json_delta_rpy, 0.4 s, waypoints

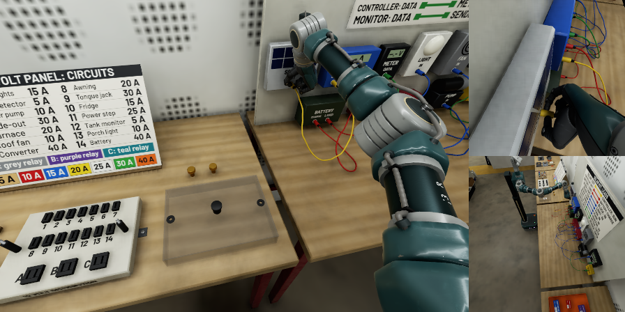R 754 -358 181, 48 31 -82, -10 -91 -41, 1, tips 13 34 106, 22 57 110, 6 45 62, -10 43 56, -22 42 51. Base. Head -12 45. Camera 131 -21 517, 69 -15 -71, -21 -98 0

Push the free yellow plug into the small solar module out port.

{"arm": {"position": {"x": -3.9, "y": 0.8, "z": 2.0}, "rotation": {"roll": 0.1, "pitch": 0.0, "yaw": -0.5}, "grip": 0.07, "thumb": {"thumb_x": -0.1, "thumb_y": -4.4, "thumb_z": 0.2}, "index": {"index_x": -3.7, "index_y": 3.4, "index_z": -1.2}, "middle": {"middle_x": 0.0, "middle_y": 0.6, "middle_z": -0.7}, "ring": {"ring_x": -0.5, "ring_y": -0.4, "ring_z": -0.6}, "little": {"little_x": 0.5, "little_y": -0.8, "little_z": 0.4}}, "base": {"forward": 0.3, "left": -0.1, "turn_left": 0.0}}
